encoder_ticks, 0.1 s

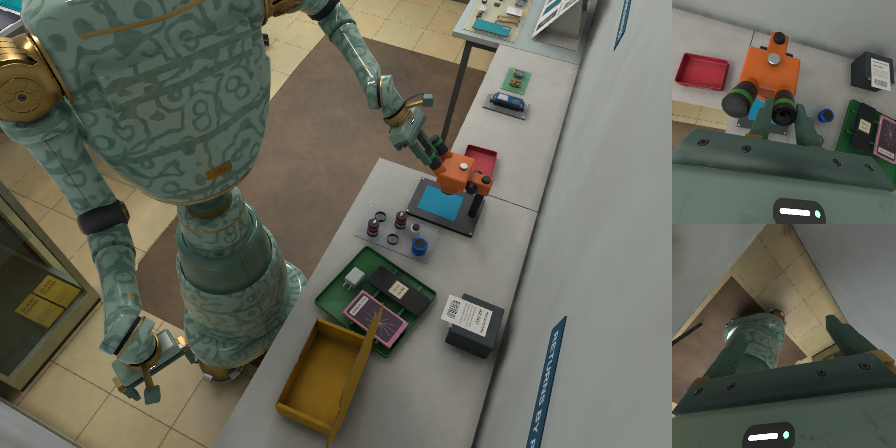R joints 6 -2 13 99 133 126 122, 364 -303 132, 0 0 -100, 0 -100 0, 110. L joints -43 43 15 120 17 -51 71, 301 493 208, 63 32 -71, 45 -89 0, 29. Torso joints 440. Base. Camera 813 -228 1093, -45 37 -81, 62 79 1
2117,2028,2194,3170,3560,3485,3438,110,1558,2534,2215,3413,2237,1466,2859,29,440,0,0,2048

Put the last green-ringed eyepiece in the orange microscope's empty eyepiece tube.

2118,2027,2194,3168,3560,3483,3439,110,1562,2535,2212,3407,2238,1467,2858,0,441,0,0,2048
